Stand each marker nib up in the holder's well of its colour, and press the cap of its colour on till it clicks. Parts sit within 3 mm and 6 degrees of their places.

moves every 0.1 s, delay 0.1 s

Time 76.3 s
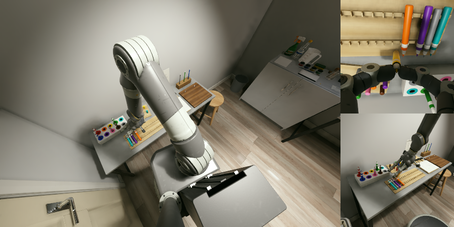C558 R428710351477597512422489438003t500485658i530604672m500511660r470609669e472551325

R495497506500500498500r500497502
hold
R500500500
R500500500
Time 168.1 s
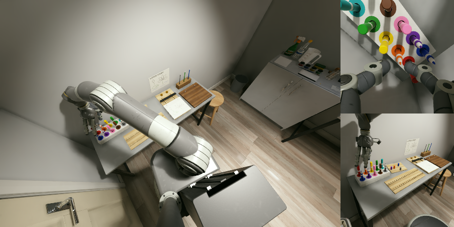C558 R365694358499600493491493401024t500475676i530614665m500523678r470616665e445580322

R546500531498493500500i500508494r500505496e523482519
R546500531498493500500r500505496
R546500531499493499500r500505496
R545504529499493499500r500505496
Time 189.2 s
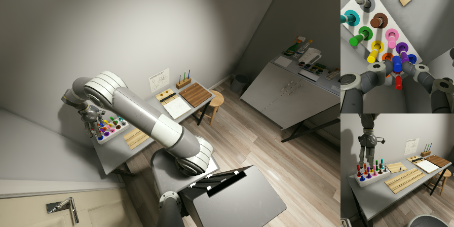C558 R364691342500600495496495400012t500481675i530595677m500517677r470595676e444574314

R470506471e482519483
R480509480
R489508489
R495504496
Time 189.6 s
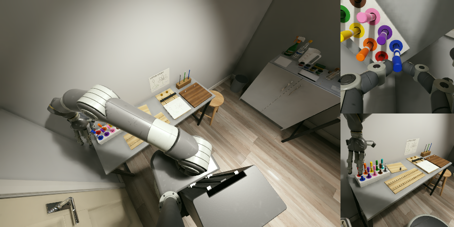C558 R354694333500600495496495400012t500481675i530595677m500517677r470595676e438581309

hold
hold
hold
R501500501
hold
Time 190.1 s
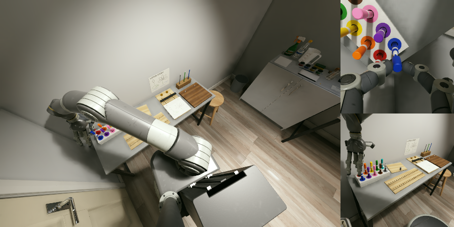C558 R354694333500600495496495400012t500481675i530595677m500517677r470595676e438581308

hold
hold
R501500501
hold
hold
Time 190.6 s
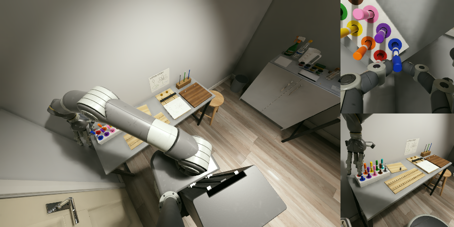C558 R354695333500600495496495400012t500481675i530595677m500517677r470595676e438581309

hold
R500506500498500500500t500516493i500501499m500475488r500502499
R499513500497500499500t500520491m500468484r500501500
R499517501t500521491i500500499
R499516500r500499500
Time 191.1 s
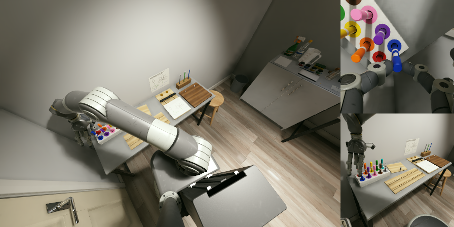C558 R354698333501600492496492400011t500482675i530595676m500516677r470596676e437585310

R501513499
R501511500m500468484r500499500
R500510501
R500509500
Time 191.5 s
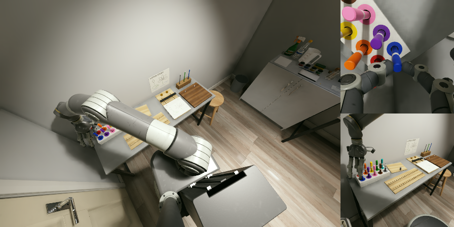C558 R354704333500600492496492400011t500482675i530595676m500516677r470595676e436588311

hold
hold
R501505500t500515494m500475489
R501502500t500505498m500491497
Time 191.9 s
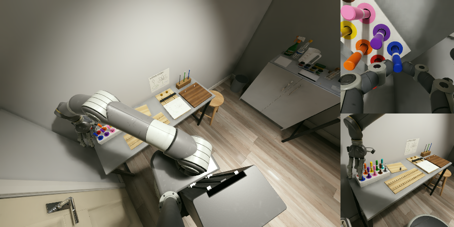C558 R353704333500600492496492400011t500482675i530595676m500517677r470595676e435588311

R501500500t500499500m500501500
R501497500t500498500m500502500
R500489500t500497500m500502500
R502480501t500496500m500502500
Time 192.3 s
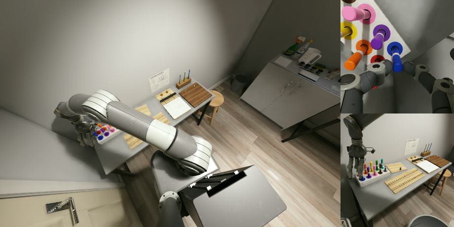C558 R354703333501600492496492400016t500480675i530595676m500519678r470595676e436587311

R516480510i500502499m500502500r500502499
R532486521t500497500i500511495m500502500r500511495
R540491528i500516491m500502500r500517491
R543494530t500498500i500520488r500517490e521473513
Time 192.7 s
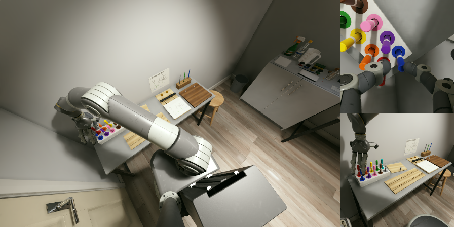C558 R363695339500600492496492400022t500477675i530601673m500522678r470601673e444575315

R544497530501500500500i500518488r500516489
R543498529i500513491m500501500r500513490
R543499529i500507494r500510492
R543500530
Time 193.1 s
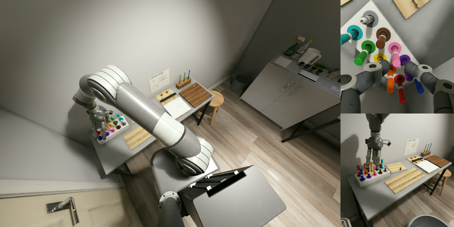C558 R382695352499600493497493400024t500475675i530623659m500523678r470620660e454565321

R544500530i500502498
R544500530i500503497
R543500530i500503497
R543501529i500505496e519492511
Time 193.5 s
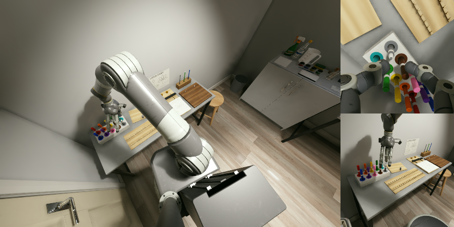C558 R402695366500600493497493400025t500475675i530621660m500523678r470624657e464560329

R542505529
R541511528501501499500
R537523525i500503497
R532533521
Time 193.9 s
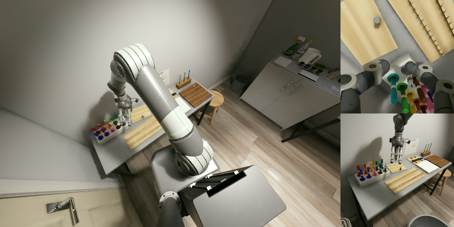C558 R420698378500600494496494400025t500475675i530624658m500523678r470624657e471560335

R526538518
R521537515i500503497
R514529510
R508518506501500501500
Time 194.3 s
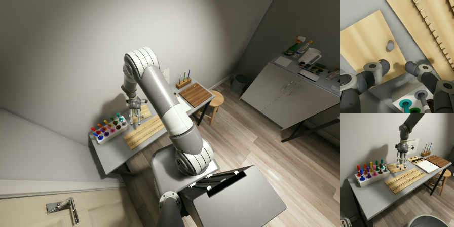C558 R431714386500600494496494400025t500475675i530622659m500523678r470624657e473569344

R504510502
R503506501
hold
R501500500
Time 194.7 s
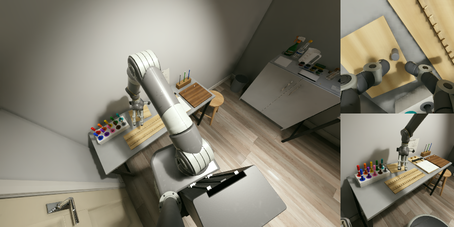C558 R433719387500600494496494400025t500475675i530622659m500523678r470624657e473571346

hold
hold
hold
hold
R499500500
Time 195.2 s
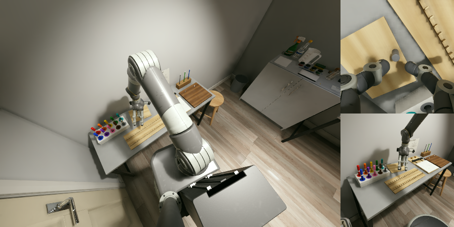C558 R433719387500600495496495400025t500475675i530622659m500523678r470624657e473571346

hold
hold
hold
R500506500
R500513500
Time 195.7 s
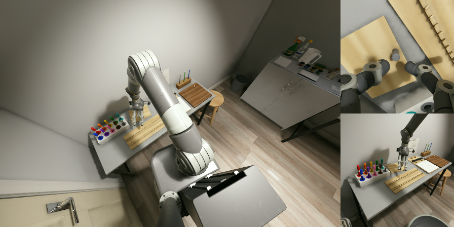C558 R432720387500600495496495400025t500475675i530622659m500523678r470624657e473572346

R500517500
R499516500e492512502
R500514500e492510501
R500511500t500503500i500502498m500496500e496508502
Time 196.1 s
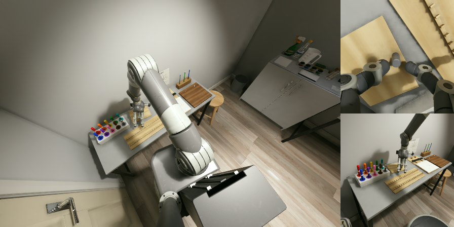C558 R432727387500600494496494400025t500475675i530622659m500523678r470624657e470577348

R500506500e499505502
R500502500t500503500m500496500e500502501
R500501500t500503501i500503497m500496500e499501500
Rt500503501m500496500e499501500
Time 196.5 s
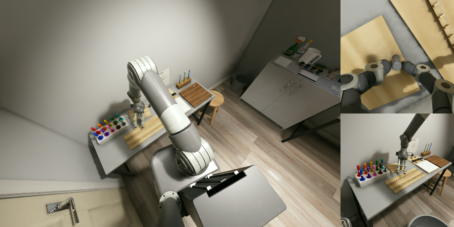C558 R432729387500600494496494400017t500478675i530621660m500519678r470624657e469578348

Rt500504500m500496500
R500497500t500501499m500498499
R500489500t500505498i500502498m500491497r500497503
R500478500t500509496i500498502m500485493r500493506
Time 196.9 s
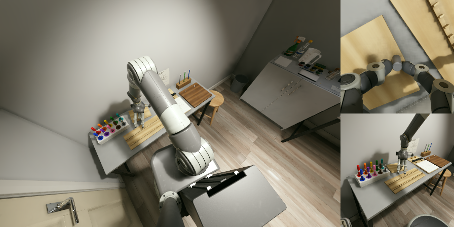C558 R432727387500600495496495400014t500480676i530620661m500517678r470624658e470577347

R496466497t500511496i500494505m500483493
R490457494t500511496i500492506r500492506
R483454490500499499500i500492506r500492506
R478455487i500494504r500492506
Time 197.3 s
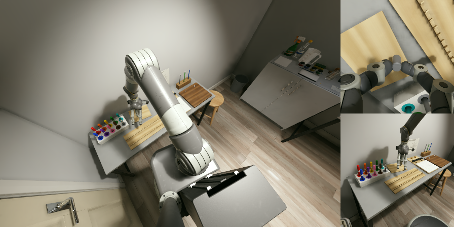C558 R428709384500600495496495400012t500480675i530612667m500515677r470614665e472565341

R473460483i500495503r500492505
R468467480i500496503r500492505
R461480477i500495503r500492505
R457493475r500492504e478505484
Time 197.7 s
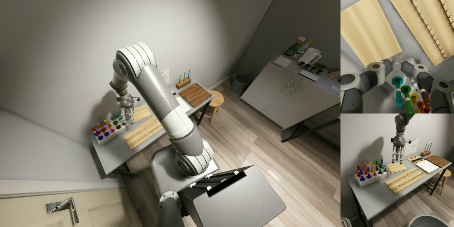C558 R414695376500600495497495400012t500480675i530607671m500515677r470605672e469559332

R457499474i500499501r500495503e476509485
R461500476t500511496i500498501r500496502e479510487
R471500483i500499501r500497501
R482500489i500500499r500498501
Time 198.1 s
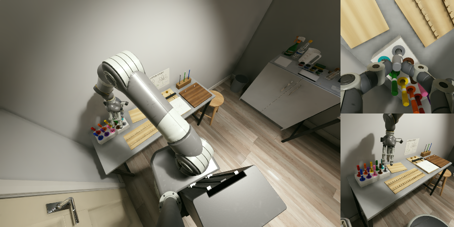C558 R397694366501600495497495400012t500480675i530604673m500515677r470598675e460563326

R491500495i500501499r500498501
Ri500503498r500497501
Rr500498500
hold
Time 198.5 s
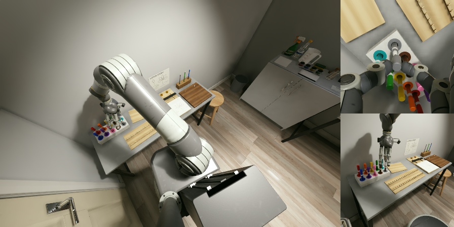C558 R395694365500600495497495400012t500480675i530604673m500515677r470595676e459563325

R500501500t500513495m500481492
R499505500502500501500t500520491i500504497m500471486r500502500
R499509500503500501500t500521490i500503498m500469484r500501500
R500512500t500521490i500502498r500499500
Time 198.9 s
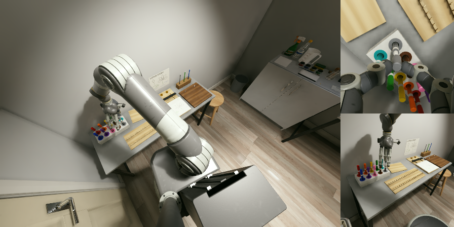C558 R394696365499600497497497400011t500481675i530605672m500515677r470597676e458564325

R500513500501500500500
R500513501r500499500
R500512500
R501510500
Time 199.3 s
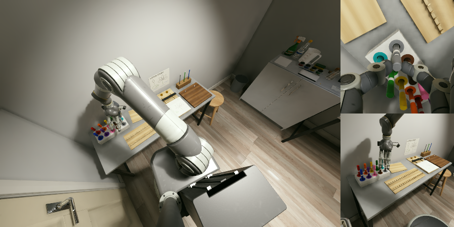C558 R394702365500600498497498400010t500481675i530602674m500515677r470595676e456567326

R501508500
R500507500
R500507500
R501507500
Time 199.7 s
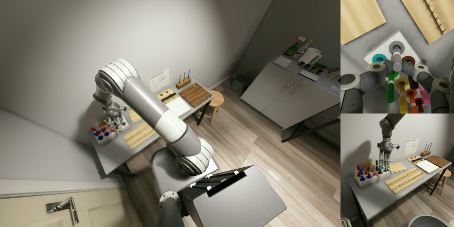C558 R394704365499600498496498400010t500482674i530602674m500515677r470595676e455568327

R501507499
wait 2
R501503500t500515494i500505497m500476489
R501501500t500505498i500502499m500491497
R500499499t500499500i500501500m500501500
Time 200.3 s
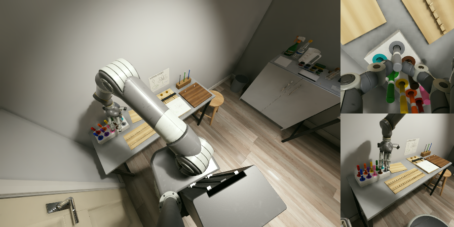C558 R394704365499600498496498400011t500482674i530603673m500516677r470595676e456568326

R500496499t500498500i500499501m500502500
R500488500t500497500m500502500
R501478499t500500499m500499500
R506467494t500495500i500506496m500505500r500509496
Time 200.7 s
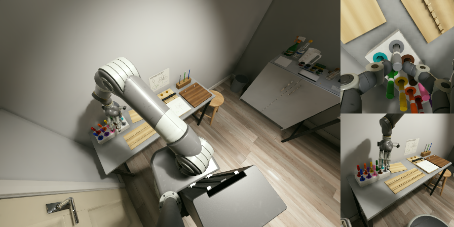C558 R395699364499600498497498400016t500479675i530601675m500518677r470595676e457565325

R510459488t500486501i500513492m500515501r500516492
R514458481t500477501i500519487m500523500r500517490e518466478
R517464477t500472501i500514490m500527500r500516489
R515473481t500475501i500507494m500524500r500514490
